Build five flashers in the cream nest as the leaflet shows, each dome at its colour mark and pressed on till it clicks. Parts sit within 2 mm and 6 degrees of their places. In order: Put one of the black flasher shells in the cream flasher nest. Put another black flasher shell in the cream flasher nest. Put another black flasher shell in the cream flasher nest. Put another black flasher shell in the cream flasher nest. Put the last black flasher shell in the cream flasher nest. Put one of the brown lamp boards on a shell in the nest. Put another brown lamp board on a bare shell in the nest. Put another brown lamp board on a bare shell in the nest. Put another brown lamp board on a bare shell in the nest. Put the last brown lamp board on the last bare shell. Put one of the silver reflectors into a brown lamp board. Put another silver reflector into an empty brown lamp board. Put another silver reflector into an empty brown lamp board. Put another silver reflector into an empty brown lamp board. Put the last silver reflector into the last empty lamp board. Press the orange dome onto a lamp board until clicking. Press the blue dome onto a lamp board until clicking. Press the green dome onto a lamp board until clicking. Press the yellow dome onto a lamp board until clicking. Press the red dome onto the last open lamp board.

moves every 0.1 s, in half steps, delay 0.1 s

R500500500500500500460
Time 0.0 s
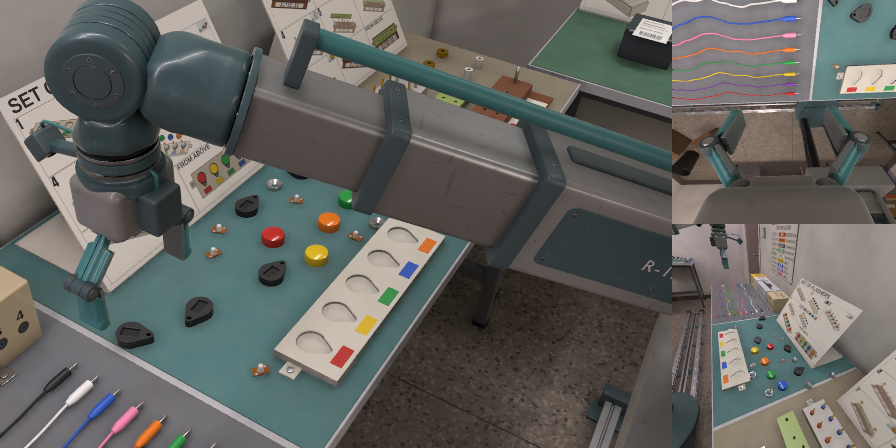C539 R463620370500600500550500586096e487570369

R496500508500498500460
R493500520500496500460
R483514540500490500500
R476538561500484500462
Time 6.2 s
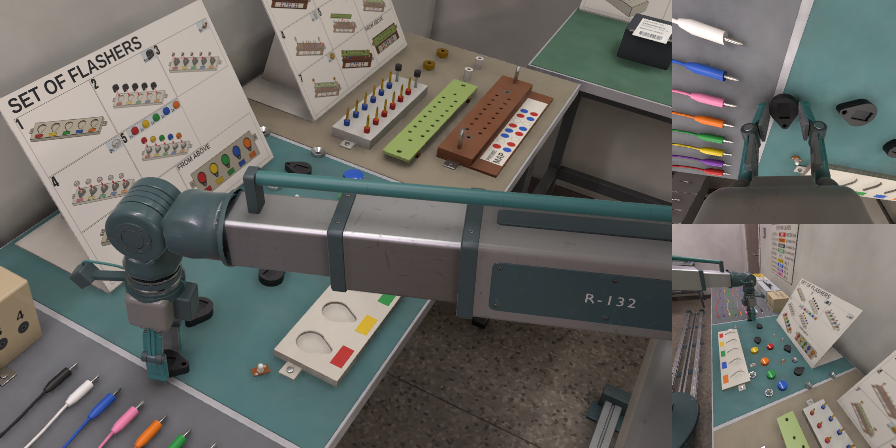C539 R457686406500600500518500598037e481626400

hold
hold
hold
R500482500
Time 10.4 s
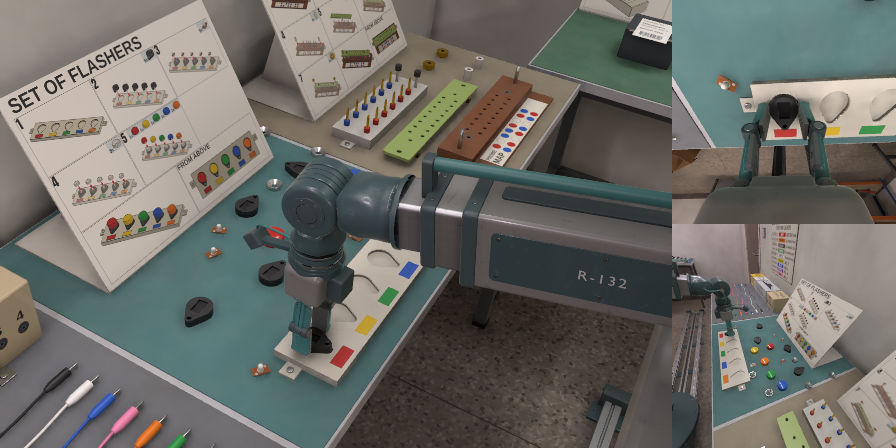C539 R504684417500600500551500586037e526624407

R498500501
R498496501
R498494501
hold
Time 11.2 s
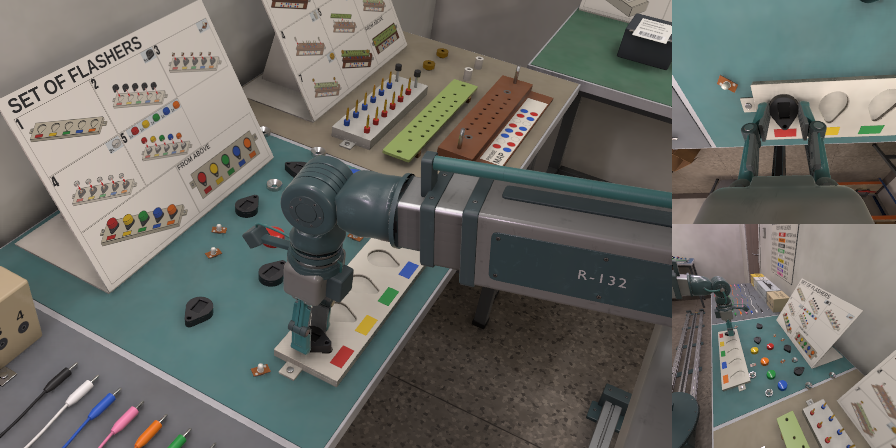C539 R504684417500600500551500586037e526623407

hold
R498506501
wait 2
R498504501
R498502501500500500513
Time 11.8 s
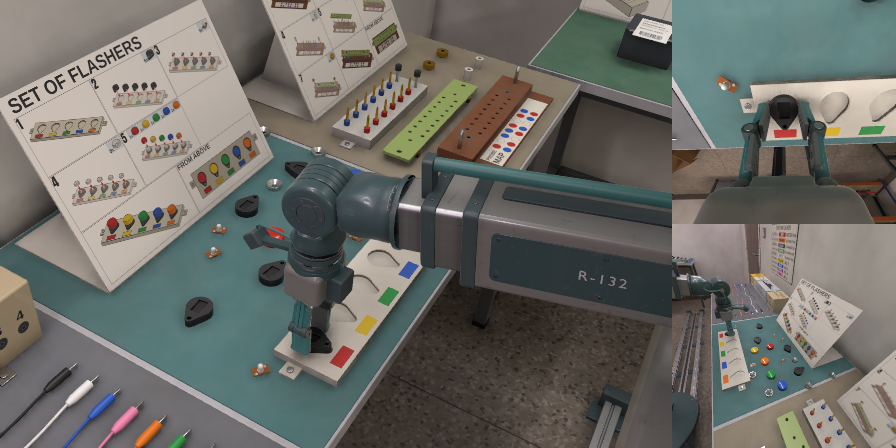C539 R504684417500600500551500586037e526624407

hold
hold
hold
hold
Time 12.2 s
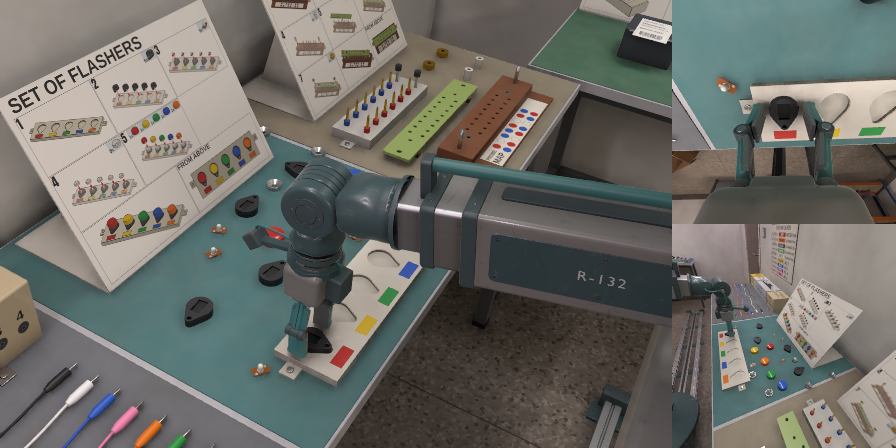C539 R504684417500600501551500586050e526624407

hold
R500486500
R498474501500502500500
R486474505500514500500
R468484511499532498500
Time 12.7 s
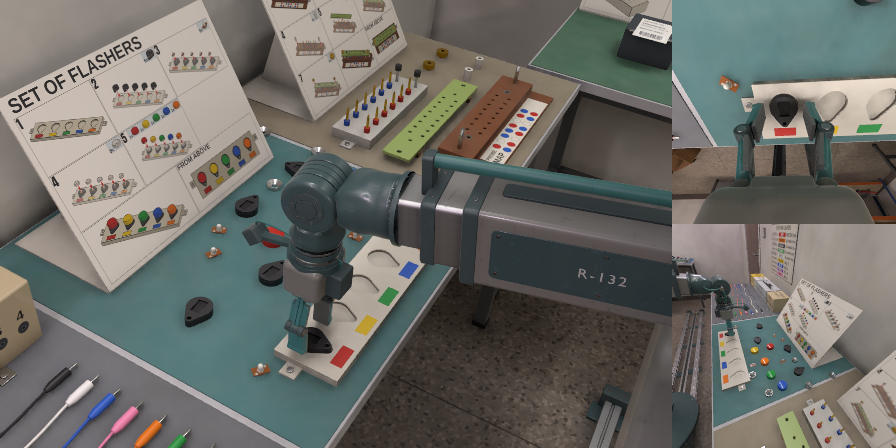C539 R503682417500600501552500586050e526622407

R440494520499558498500
R414498529500580500500
R395500537500596500500
R386500541500606500500
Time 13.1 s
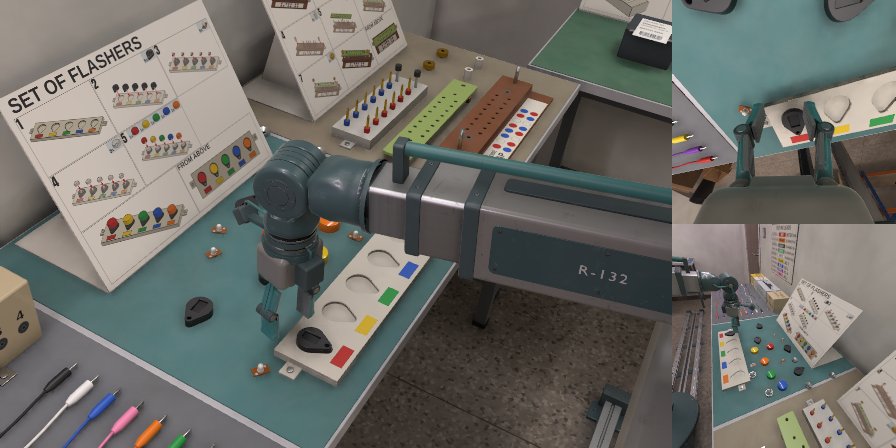C539 R494680421500600500576500565050e518621410

R381500542500612500500
R384500542501612502500
R395502537501600502500
R413504531501584502500
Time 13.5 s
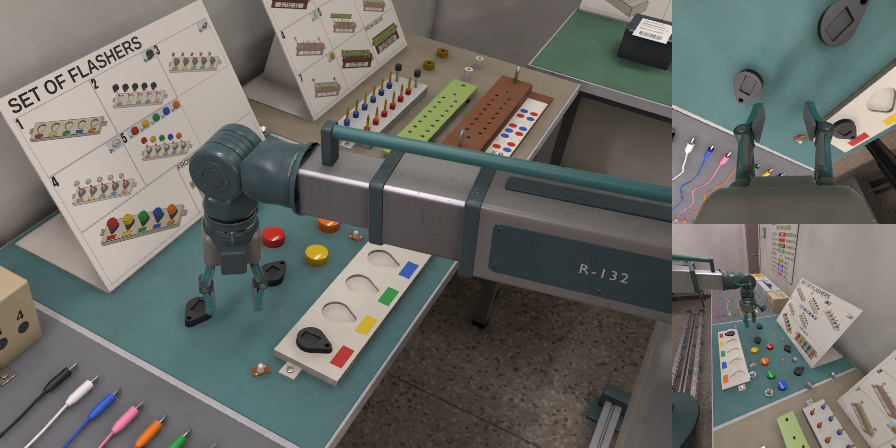C539 R475680427501600500600499509050e500621417

R438508521498560501500
R461510514498538501500
hold
R492504503500508500500
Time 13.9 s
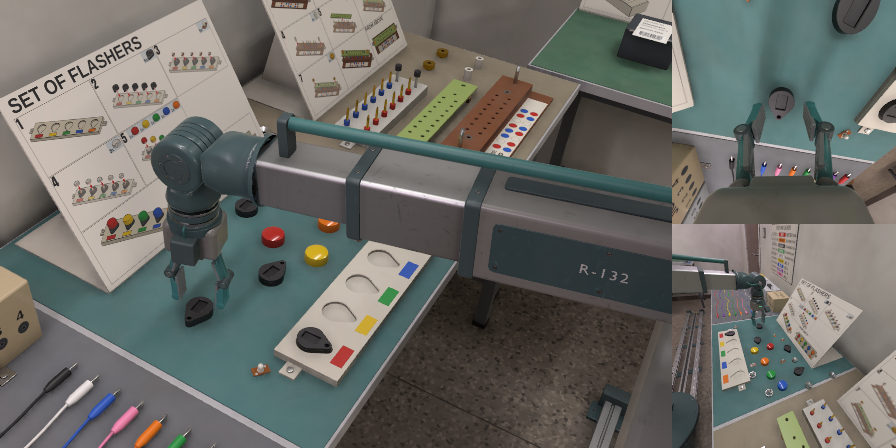C539 R465682431500600500597500476050e488622421

R498502501
hold
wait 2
R500508500
R500516500
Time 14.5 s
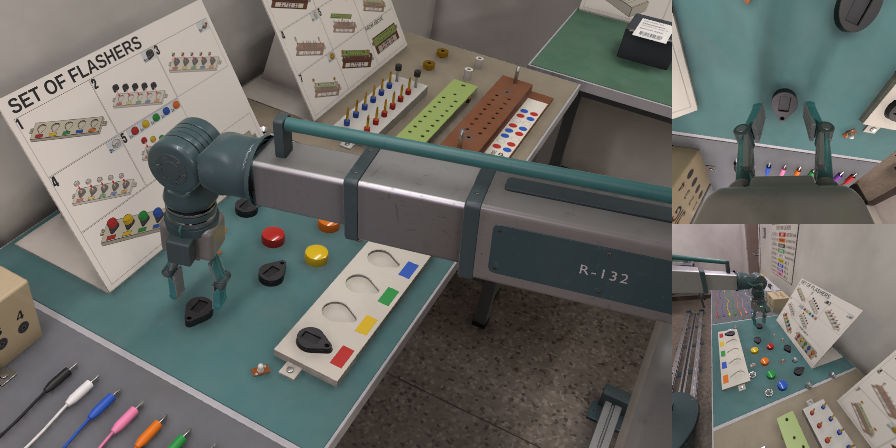C539 R464682431500600500597500474050e487623422

R500522500
R500522500
R500518500
R500512500
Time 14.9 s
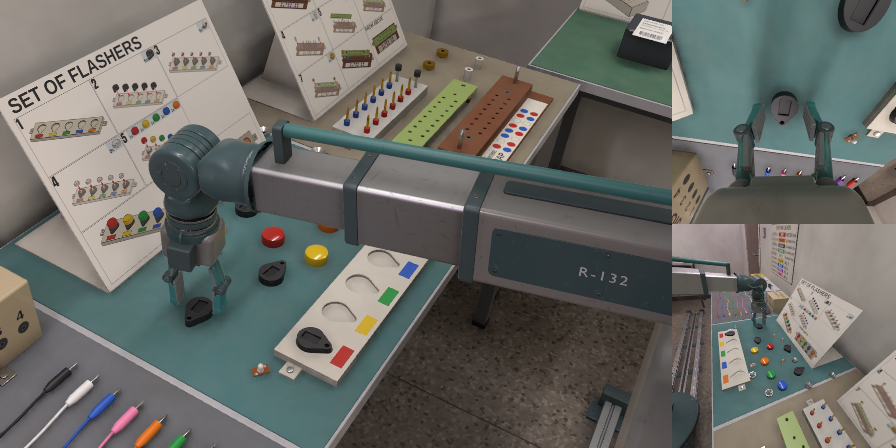C539 R464685431500600500597500474050e487625422

hold
R500504500
R500502500501500502477
hold
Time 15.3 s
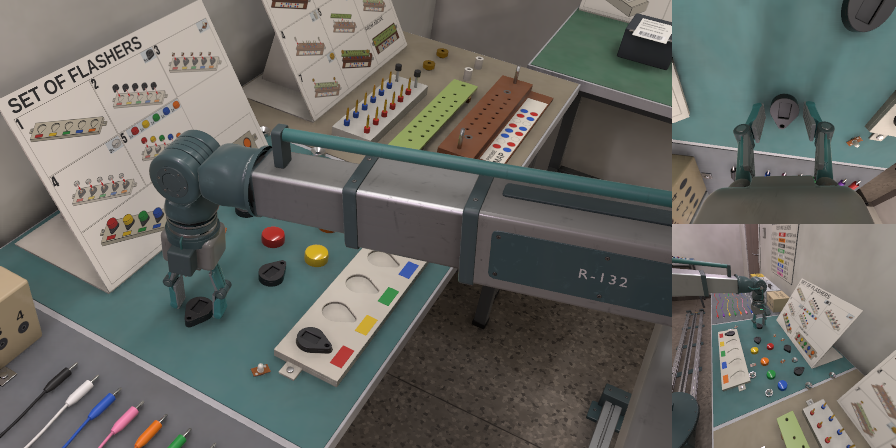C539 R464686431500600500597500474050e487627422

hold
hold
hold
hold
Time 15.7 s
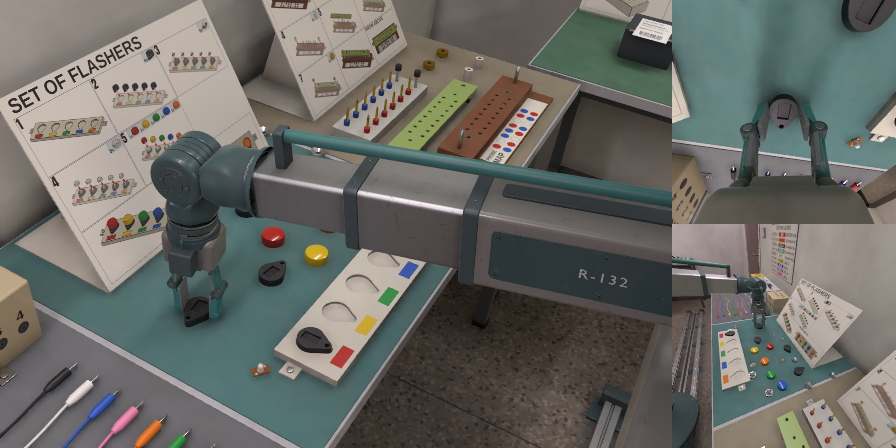C539 R464687431500600500597500474038e487627422

hold
hold
hold
hold
R500482500
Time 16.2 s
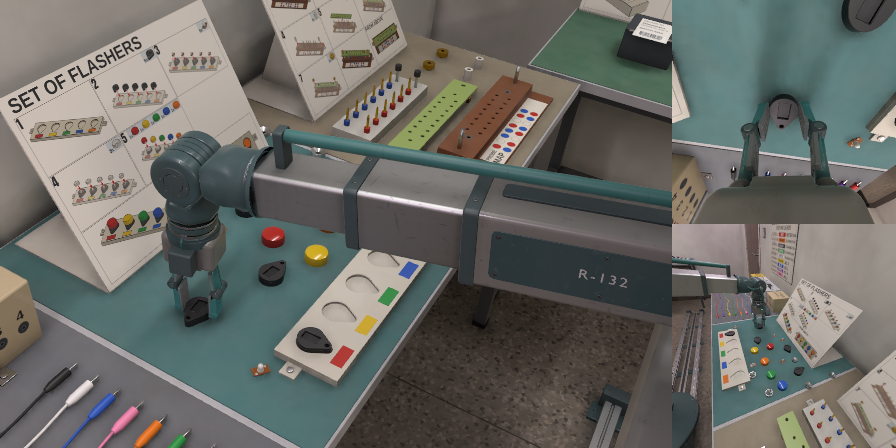C539 R464687431500600500597500474037e487627422

R503464500500498500500
R520454500500484500500
R540456500500466500500
R576470501499436498500
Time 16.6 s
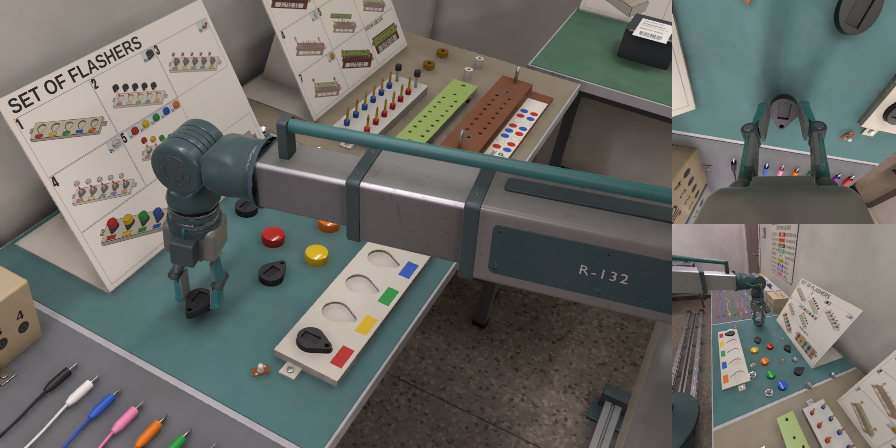C539 R466681431500600500598500478037e488623422

R603484500500410500500
R627494502500388500500
R638498501500378500500
R644500502502372499500
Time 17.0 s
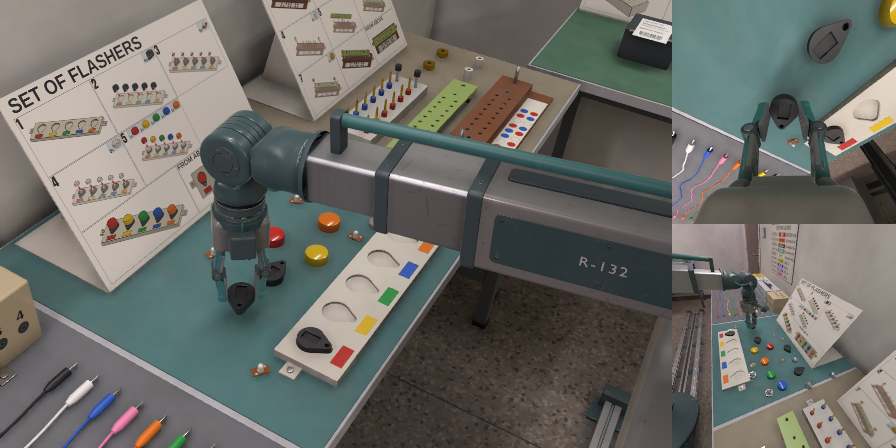C539 R482679431499600500596501527037e502620421

R643500500502372499500
R628504501502384499500
R607506499502404499500
R576510501499432498500
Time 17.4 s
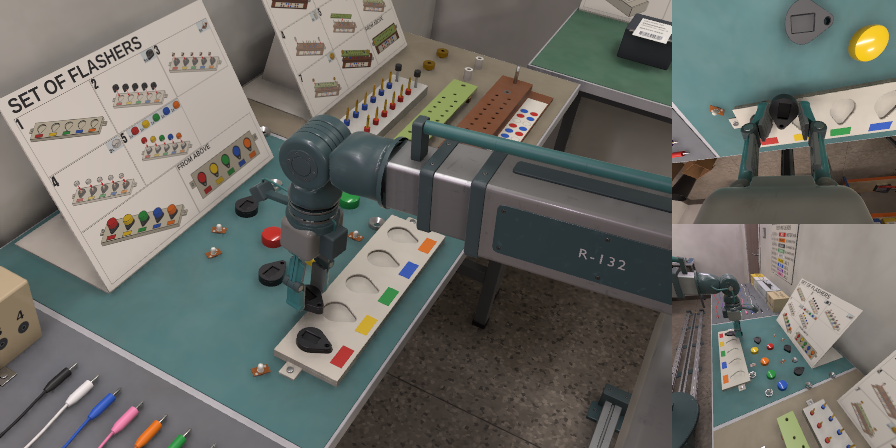C539 R504679432499600500558500582037e524619419

R547512499499456498500
R523510500
R508506501500490500500
hold
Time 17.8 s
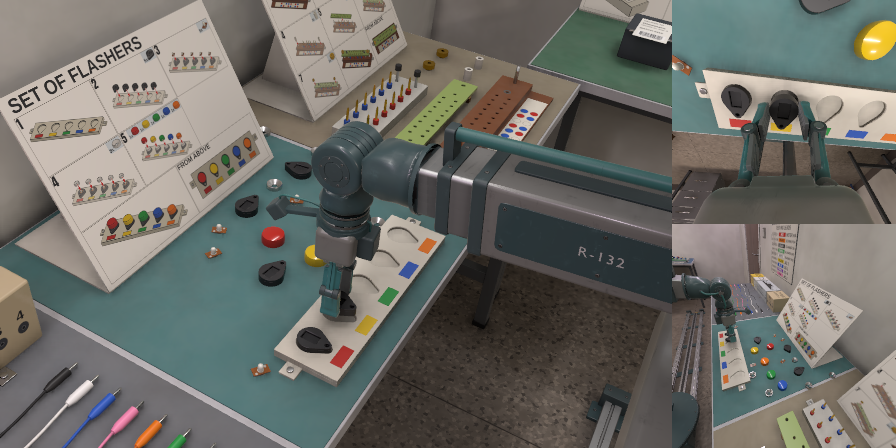C539 R512681431500600499535500593037e533621419

hold
hold
R500506500
R500514500
R500520500
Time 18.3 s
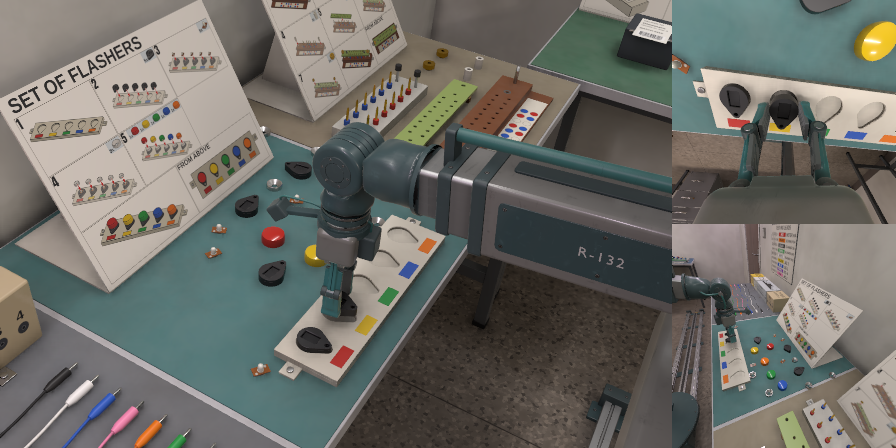C539 R512681432500600500535500594037e534621419

R500520500
R500516500
R500512500
hold
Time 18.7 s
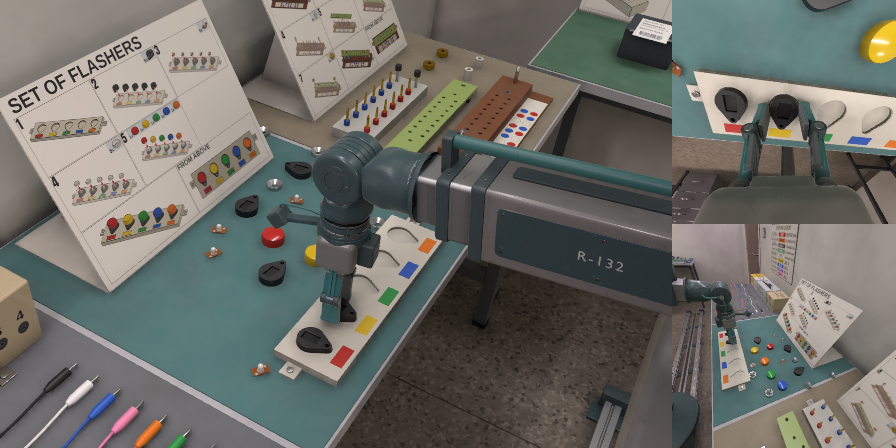C539 R512684432500600500535500594037e534623419

hold
hold
R500502500500500500512
hold
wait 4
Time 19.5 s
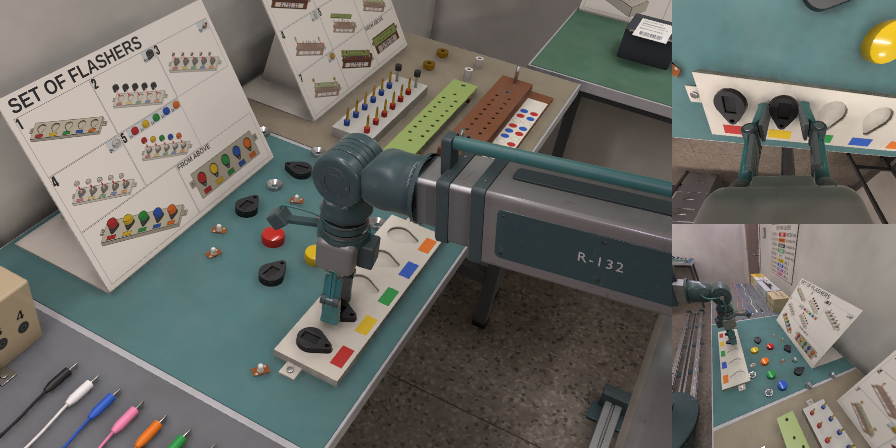C539 R512685432500600500535500594038e534624419

hold
hold
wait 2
R500486500
R498474501500498500500
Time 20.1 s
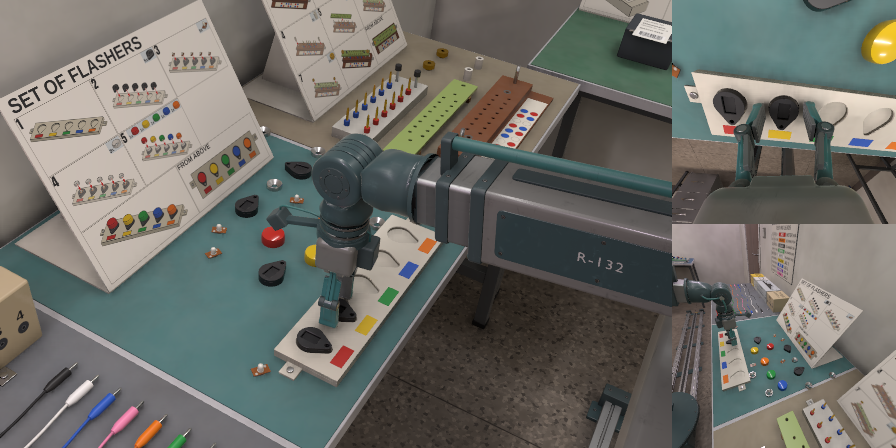C539 R512685432500600500535500594050e534624419

R487472510500486500500
R473480520500470500500
R450490537500444500500
R431496555500422500500
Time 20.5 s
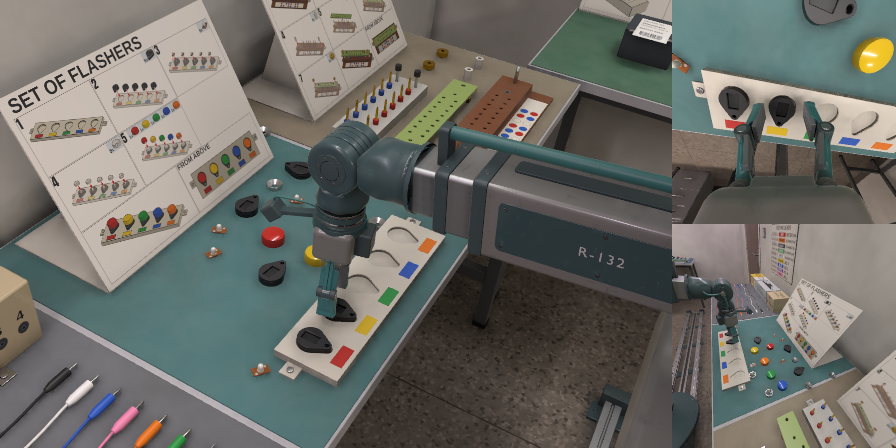C539 R510681433500600500526500597049e532621420

R415498567500404500500
R409500571500396500500
R415500564500404500500
R430502553501418502500
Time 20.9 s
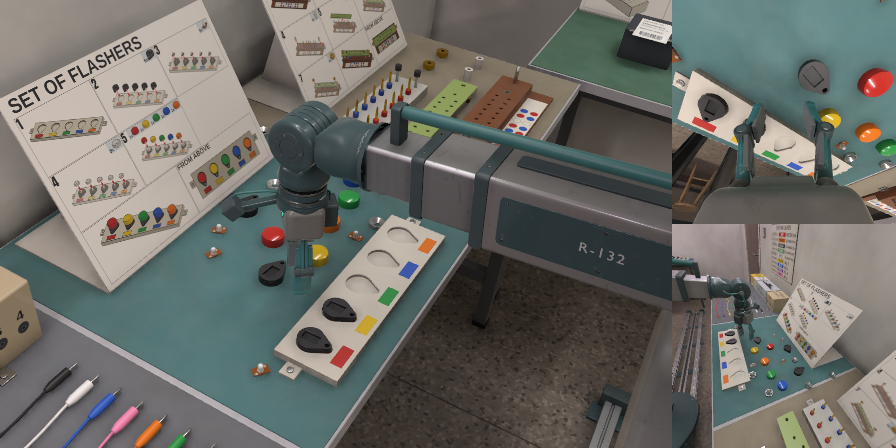C539 R497681444500600499474501597049e520621429

R450506537501442502500
R468510524501462502500
R484510512
hold
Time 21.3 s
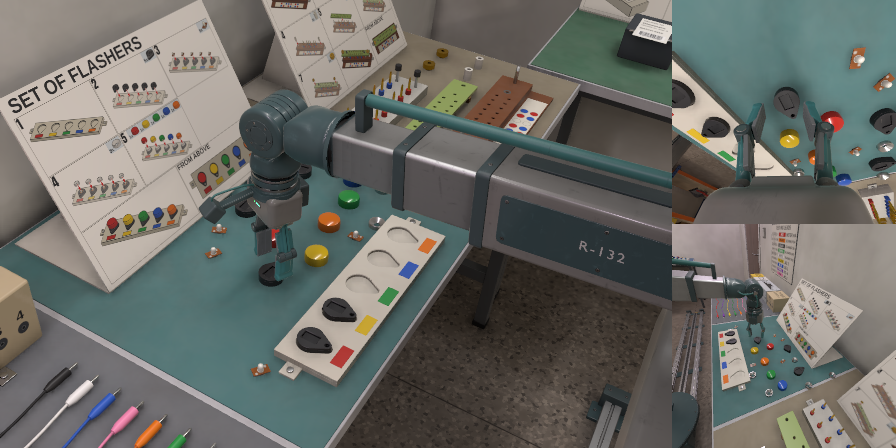C539 R489681450500600500445500583049e510622436

hold
hold
R500508500
R500516500
R500522500
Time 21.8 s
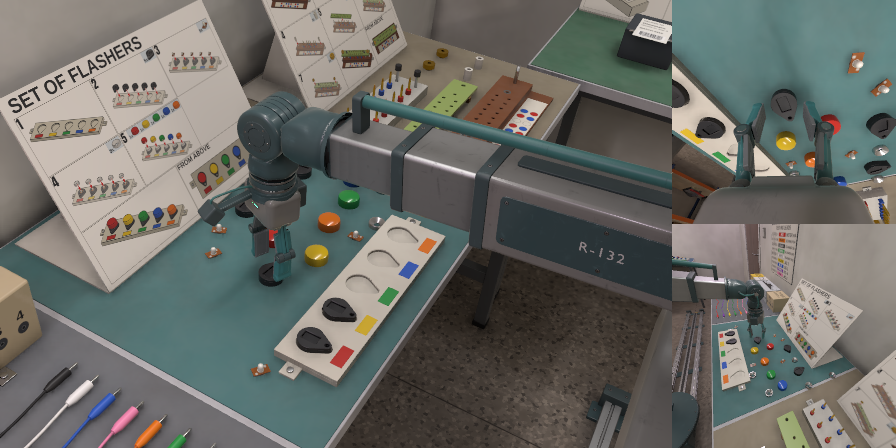C539 R488683450500600500443500582049e509623437

R500522500
R500518500
R500514500
hold
